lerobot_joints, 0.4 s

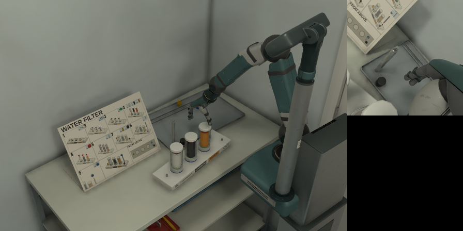R joints -11 16 127 10 0, 501 98 166, -17 -3 -99, 97 18 -17, 96, tips 9 -5 123, 24 106 124, 7 106 125. Torso joints 691. Base. Camera -697 1084 1378, 65 -46 -61, -58 -81 -1
{"j1.pos": -10.6, "j2.pos": 16.1, "j3.pos": 126.6, "j4.pos": 10.1, "j5.pos": 0.2, "grip.pos": 100, "thumb_x.pos": 9.0, "thumb_y.pos": -5.3, "thumb_z.pos": 122.7, "index_x.pos": 24.3, "index_y.pos": 105.7, "index_z.pos": 124.3, "middle_x.pos": 6.8, "middle_y.pos": 106.2, "middle_z.pos": 125.3, "t1.pos": 690.9, "forward.pos": 0.0, "left.pos": 0.0, "turn_left.pos": 0.0}

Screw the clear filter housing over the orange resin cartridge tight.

{"j1.pos": -12.3, "j2.pos": 15.6, "j3.pos": 128.7, "j4.pos": 7.8, "j5.pos": 0.2, "grip.pos": 100, "thumb_x.pos": 14.9, "thumb_y.pos": -6.2, "thumb_z.pos": 124.1, "index_x.pos": 24.2, "index_y.pos": 105.9, "index_z.pos": 124.7, "middle_x.pos": 6.7, "middle_y.pos": 106.4, "middle_z.pos": 125.3, "t1.pos": 690.5, "forward.pos": -0.1, "left.pos": 0.0, "turn_left.pos": 0.0}
